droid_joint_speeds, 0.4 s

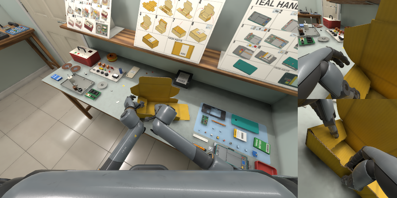R joints 2 23 -49 115 -9 -77 51, 441 -57 836, -7 -1 -100, 99 7 -7, 1, tips 16 36 123, 24 55 124, 6 52 122, -13 49 120. L joints -11 4 -33 101 -43 -47 108, 534 73 860, 52 -45 -73, -68 -73 -3, 72, tips 18 -2 124, 27 -89 125, 6 -94 124, -17 -93 121. Torso joints 724. Base. Head 0 54. Camera 124 -1 1469, 58 0 -81, 0 -100 0

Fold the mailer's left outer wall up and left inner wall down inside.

[0.04, 0.06, 0.10, 0.26, 0.13, -0.17, -0.14, 0.71, 0.000, -0.032, 0.003, 0.006, 0.045, 0.001, 0.000, 0.042, 0.005, -0.003, 0.039, 0.002, 0.05, 0.13, -0.11, 0.01, 0.00, -0.09, 0.16, 0.57, 0.001, -0.029, -0.001, -0.001, 0.020, 0.000, 0.000, 0.040, -0.001, 0.003, 0.033, 0.000, 0.001, 0.000, 0.000, 0.000, 0.00, 0.00]
